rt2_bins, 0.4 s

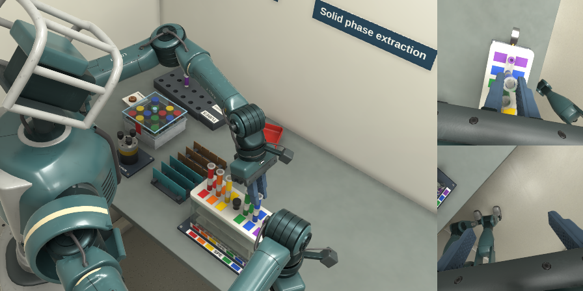R 380 -380 278, 0 0 -100, 0 -100 0, 110. L 469 -92 233, 14 -23 -96, -86 -51 0, 18. Base. Camera 59 -855 1188, 27 68 -68, 95 -32 6

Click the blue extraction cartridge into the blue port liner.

0 128 128 128 128 128 128 0 128 128 124 128 128 128 254 128 128 128
